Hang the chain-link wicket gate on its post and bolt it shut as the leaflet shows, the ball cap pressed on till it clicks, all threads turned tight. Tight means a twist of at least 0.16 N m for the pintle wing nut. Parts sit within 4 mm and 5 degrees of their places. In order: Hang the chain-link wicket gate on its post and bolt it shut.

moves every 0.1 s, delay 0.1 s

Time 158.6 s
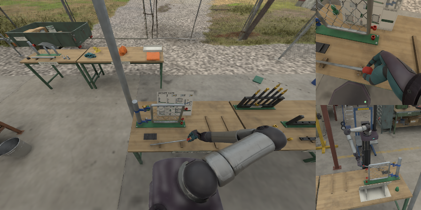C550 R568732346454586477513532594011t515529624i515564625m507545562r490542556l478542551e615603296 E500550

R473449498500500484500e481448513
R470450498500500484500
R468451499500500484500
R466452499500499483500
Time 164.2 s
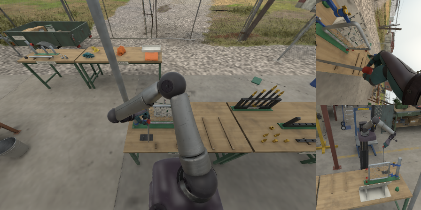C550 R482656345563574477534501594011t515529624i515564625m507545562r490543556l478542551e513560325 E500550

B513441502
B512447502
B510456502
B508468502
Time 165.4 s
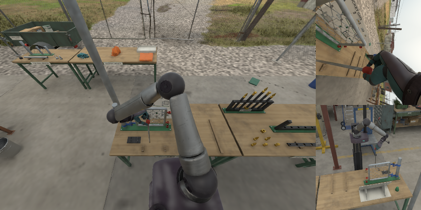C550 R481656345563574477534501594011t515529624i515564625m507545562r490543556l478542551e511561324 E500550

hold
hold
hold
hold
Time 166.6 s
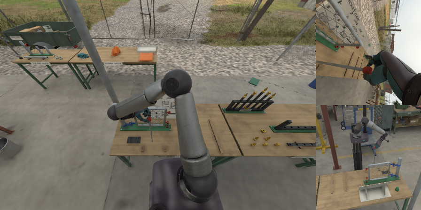C550 R485647347563574479531501595011t515529624i515564625m507545562r490543556l478542551e517554320 E500550

R525459511500492500500
R528457512500491500500
R530457514501490500500
R531457515501489500500
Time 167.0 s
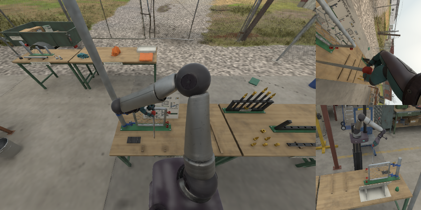C550 R493634352565575485522501597011t515529624i515564625m507545562r490543556l478542551e527544312 E500550

R532459516501488499500
R533459518500488499500
R533460519500488499500
R533461520500488500500
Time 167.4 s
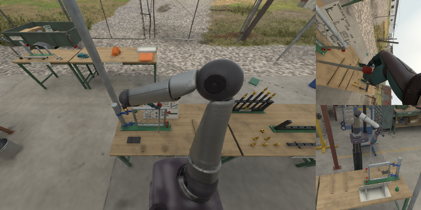C550 R503621358567574493510500600011t515529624i515564625m507545562r490543556l478542551e537536299 E500550

R533462521500488500500
R532463523501488500500
R532464525501488500500
R531465527501489500500t504538482
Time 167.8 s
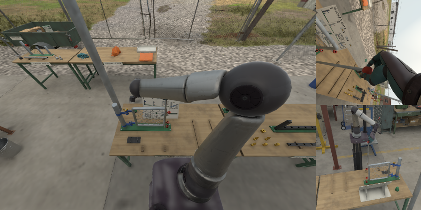C550 R513610366567574502497500600011t515529624i515564625m507545562r490543556l478542551e542531285 E500550

R530467530501489500500
R527470533501489500500
R524474535500490500500
R521478536500491500500
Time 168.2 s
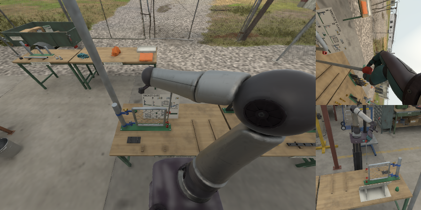C550 R521601377566574510485500599011t515529624i515564625m507545562r490543556l478542551e543529277 E500550

R517482535500493500500
R514487532501494500500
R509490528
R506493523501497500500
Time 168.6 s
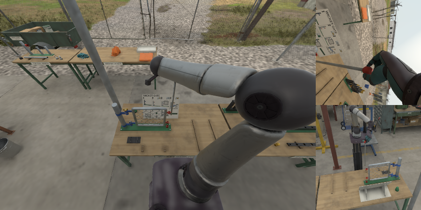C550 R526596388565574515478500598011t515529624i515564625m507545562r490543556l478542551e546531281 E500550

R503495517
R502498511
R501499506
hold
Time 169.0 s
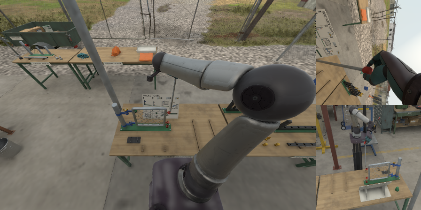C550 R527596392565574516477500597011t515529624i515564625m507545562r490543556l478542551e547532285 E500550

hold
hold
hold
hold
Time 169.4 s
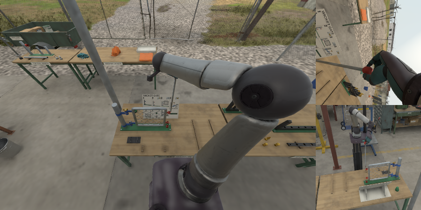C550 R526596393565574516477500597011t515529624i515564625m507545562r490543556l478542551e548532286 E500550

R500499499
hold
R499500500
R498501501
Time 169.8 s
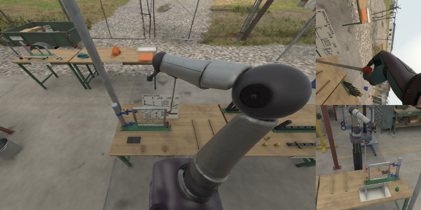C550 R526596393565574516477500597011t515529624i515564625m507545562r490543556l478542551e548532286 E500550

R497502501
R497503502
R497503502
R497503502
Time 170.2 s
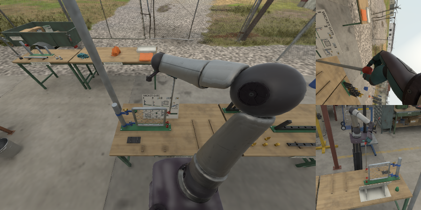C550 R525597394565574516476500597011t515529624i515564625m507545562r490543556l478542551e548533288 E500550

R497502501
R497502501
R498501500
R499501500
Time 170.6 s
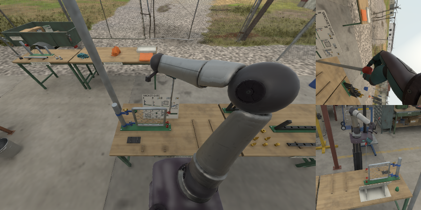C550 R524598395565574516476500597011t515529624i515564625m507545562r490543556l478542551e548533290 E500550

hold
hold
hold
hold
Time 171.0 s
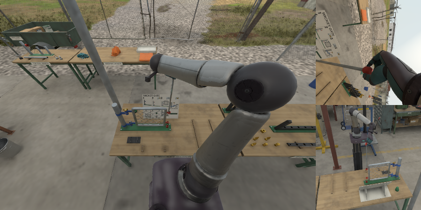C550 R524599395565574516477500597011t515529624i515564625m507545562r490543556l478542551e548534291 E500550

hold
R502499499
R503499499
R504499499
